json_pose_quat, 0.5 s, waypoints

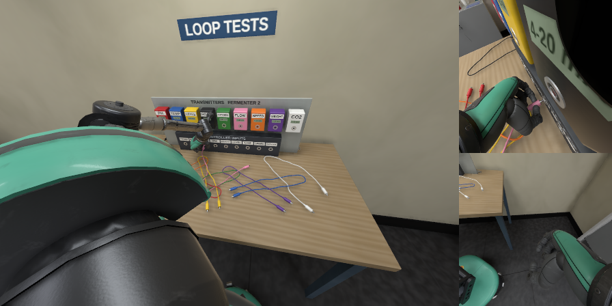R 343 -434 178, -23 39 -89, 97 17 -17, 12, tips 17 28 106, 18 66 108, 6 43 74, -10 40 66, -21 39 60. L 375 706 40, 38 9 -92, 55 -82 15, 0, tips 18 -35 106, 18 -56 108, 6 -45 62, -10 -43 55, -22 -42 50. Base. Head 52 37. Camera 87 68 559, 45 63 -64, 78 -62 -6
{"right": {"position": [0.343, -0.434, 0.178], "rotation": [0.218, -0.638, -0.735, -0.074], "gripper": 0.012, "thumb": [0.017, 0.028, 0.106], "index": [0.018, 0.066, 0.108], "middle": [0.006, 0.043, 0.074], "ring": [-0.010, 0.040, 0.066], "little": [-0.021, 0.039, 0.060]}, "left": {"position": [0.375, 0.706, 0.040], "rotation": [0.014, 0.933, 0.299, 0.200], "gripper": 0.000, "thumb": [0.018, -0.035, 0.106], "index": [0.018, -0.056, 0.108], "middle": [0.006, -0.045, 0.062], "ring": [-0.010, -0.043, 0.055], "little": [-0.022, -0.042, 0.050]}, "base": [0.000, 0.000, 0.000], "head": [0.900, 0.644]}

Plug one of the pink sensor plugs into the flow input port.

{"right": {"index": [0.017, 0.066, 0.108], "little": [-0.020, 0.039, 0.060]}, "left": {"position": [0.366, 0.698, 0.040], "rotation": [0.014, 0.933, 0.299, 0.199], "thumb": [0.019, -0.042, 0.102], "index": [0.021, -0.048, 0.103], "middle": [0.006, -0.044, 0.063], "ring": [-0.010, -0.043, 0.056], "little": [-0.021, -0.042, 0.051]}}
